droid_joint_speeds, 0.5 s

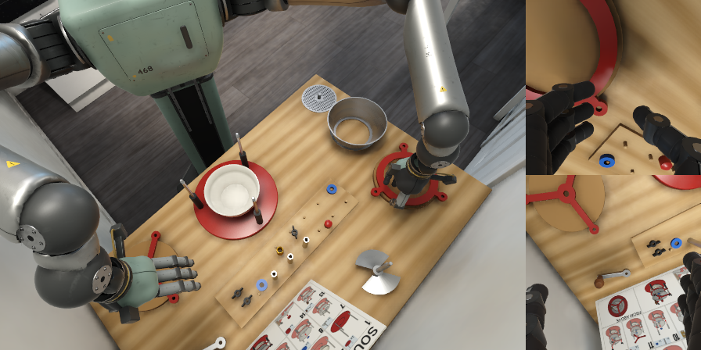R joints 128 19 -127 81 -73 38 56, 606 -170 284, 0 0 -100, 0 100 0, 126, tips 0 -75 145, 23 74 147, 0 74 147, -23 74 147. L joints 108 51 -128 79 -68 18 -100, 567 436 84, -3 -4 -100, 80 -61 0, 38, tips 0 29 145, 23 -26 147, 0 -27 147, -23 -27 146. Torso joints 778. Base. Camera 745 38 873, -42 10 -90, 37 92 -7

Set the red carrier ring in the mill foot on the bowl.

[0.01, 0.00, 0.00, 0.00, 0.00, 0.00, 0.00, 0.00, 0.000, 0.000, 0.000, 0.000, 0.000, 0.000, 0.000, 0.000, 0.000, 0.000, 0.000, 0.000, -0.12, -0.02, 0.03, -0.26, 0.04, -0.03, -0.29, 0.70, 0.000, 0.000, 0.000, 0.000, 0.000, 0.000, 0.000, 0.000, 0.000, 0.000, 0.000, 0.000, -0.002, 0.000, 0.000, 0.000]
